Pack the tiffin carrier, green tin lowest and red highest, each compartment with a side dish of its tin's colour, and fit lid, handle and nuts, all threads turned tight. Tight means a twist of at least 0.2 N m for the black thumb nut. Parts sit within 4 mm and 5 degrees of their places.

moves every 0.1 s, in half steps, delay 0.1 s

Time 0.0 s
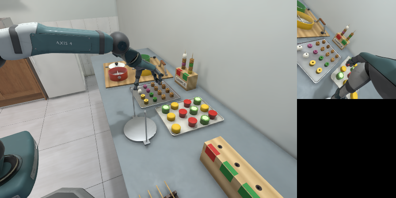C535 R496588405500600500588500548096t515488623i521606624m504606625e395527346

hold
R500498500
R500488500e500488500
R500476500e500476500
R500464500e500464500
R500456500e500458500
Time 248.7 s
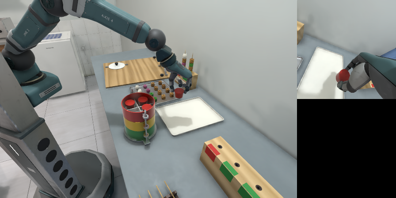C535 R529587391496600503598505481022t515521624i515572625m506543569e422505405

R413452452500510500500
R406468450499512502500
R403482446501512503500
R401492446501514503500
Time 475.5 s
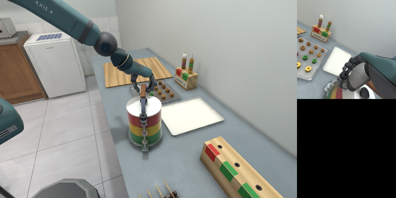C535 R492584389500600507599499515029t515524624i524569625m506569625e393483360

R495500509446422478500
R493502508452430473500
R493502506461444473500t500506500i500494500m500494500
R494500504477466483500t500503500i499498500m500498500
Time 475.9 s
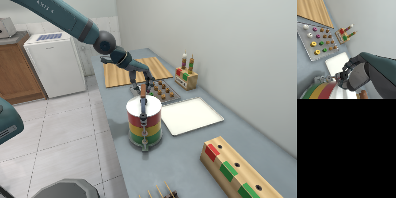C535 R492584390521595476578499563029t515525624i524569625m506569625e392483361

Rt501513497i499494499m500494498
R500502500498498499500t500504500i500495500m500499500
Rt500498500i500498500
Rt501510497i499496498m500495498
Rt502522492i498490496m500489495
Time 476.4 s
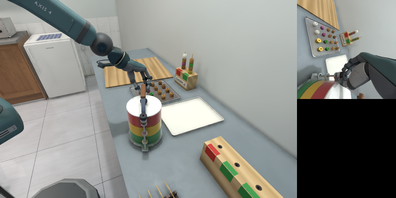C535 R492584390529591471571500571021t515529624i524565626m506566626e391482361

Rt503523492
Rt502520493
hold
R500500500502502501500t503521493i499490497m499490496
R500498500508512507500
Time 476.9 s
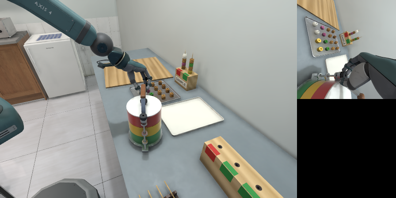C535 R492584390528592472571500571018t515531623i523564625m507564625e391482361

R503498499514522514500t503522492m499489496
R505498498522532517500t504524491i498489497
R505498498525538518500t505527489i498487496m500487495
R506498496526540516500t506529488m500486494
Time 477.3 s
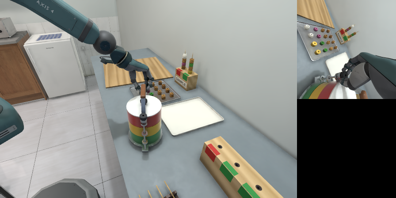C535 R492584390515597479582500557017t513532623i524563625m506564625e392483361

R504498495527540514500t507529488
R504498495527542512500
R503498493528542511500
R503500493528540506500
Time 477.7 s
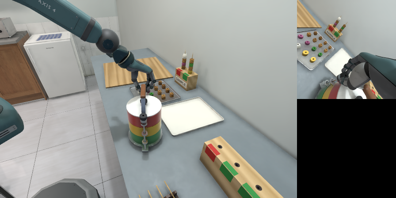C535 R492584390501600496595500531015t514533623i524561624m507565625e394483361

R501500492528540504500
R502500490526538504500
R500502489526536504500t510528488m498483493
R500502489525534501500
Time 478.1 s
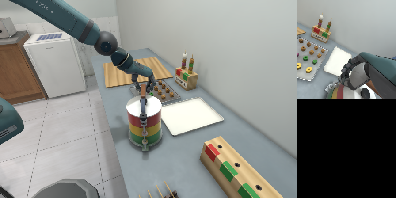C535 R492584390500599515600500504015t511533623i524559624m508566625e393483360

R498502489524532498500
R498502489520526497500
R499502491515520499500
R499502491509512499500t511527488m498482493
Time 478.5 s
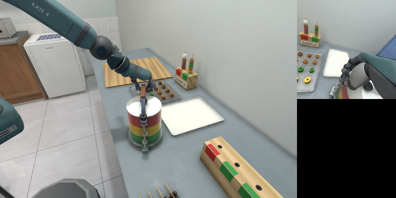C535 R492584390506595531599499484015t512533623i524560624m507567625e392482359

Rt509521492i498493497m499486495
Rt503507498i499498499m500495499
Rt499499500i500501500m501501500
Rt499497500i500503500m500503500
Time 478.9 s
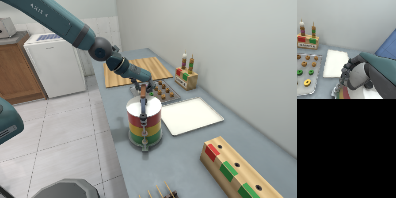C535 R492584390507594533598499481017t513532623i525561625m507567625e392482359

R500500496499500502500t499496500i500504500m500504500
hold
R499500497m500501500
Rm500498500
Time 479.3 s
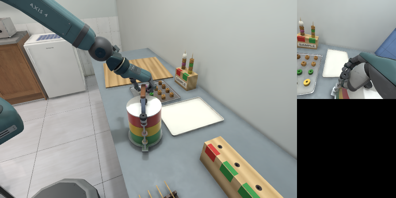C535 R492584389506594533598500481025t512528623i525566625m507571625e392482358

hold
Rm500498500
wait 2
R501500503482480502500i499499499
R502498507465456502500
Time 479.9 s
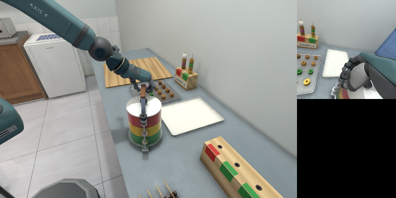C535 R492584389506595532598500482024t512528623i525566625m507569625e392482358

R503498510451436499500
R500498511445426492500i500499500
R496500509444420485500t501498500i500501501
R493502508446420478500t502497500i500502501
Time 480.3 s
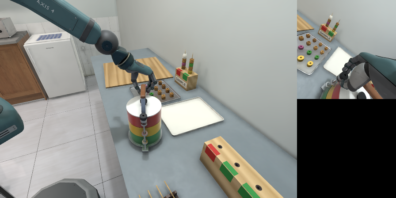C535 R492584389502600498596499529024t512528623i524565624m507569625e393483360

R493502508452430473500t503497501i500503501m499500500
R493500506461444473500t503504501i500497501m499495500
R494500504477466483500t502509500
Rt501505500i500495500m500495500
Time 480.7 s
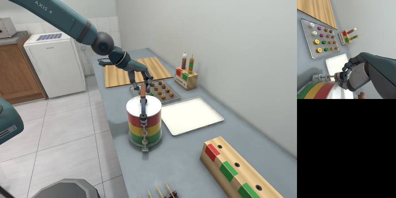C535 R492584390527592472573500569024t515527624i524566626m506566625e392482361

Rt500501500i500494500m500501500
Rt501510497i499494498m500494497
Rt502522492i498489496m499488495
Rt503523492i498489496m499487495
Rt502520493i498490497m500489496
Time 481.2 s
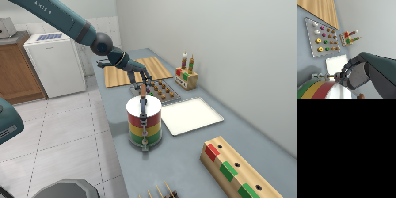C535 R492584390528592472571500570016t515532624i524562625m506565625e391482361

R501500498502502501500t503520493m500489496
R503498499507510505500
R503498497515522512500
R506498496522532517500t503524491i498489496m499487495
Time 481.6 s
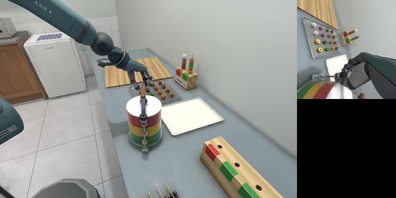C535 R492584390525593473574500567016t514532624i524562625m506565625e391482361

R506498496525538518500t504527489i498487495m499485494
R504498495526540516500t506530487i497486494m500484493
R505498493527540514500i497487495
R505498493525540512500
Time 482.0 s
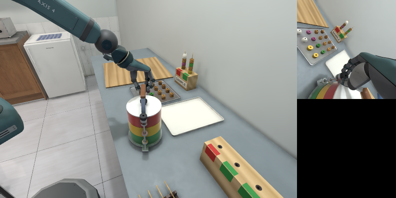C535 R492584390507599487589500545015t511532623i524560625m506564625e393483361

R503498493526540510500t510529487
R504498491527540508500
R504498491528540506500t514529488
R502500490526538504500
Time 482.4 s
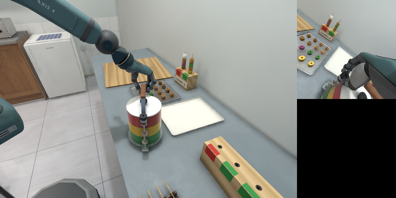C535 R492584390499600505598500518014t508533623i524560625m507565625e394483360

R500500489527536502500
R499500491525534501500
R498500493523530500500t516529488i497485494m498483493
R498500493520524499500
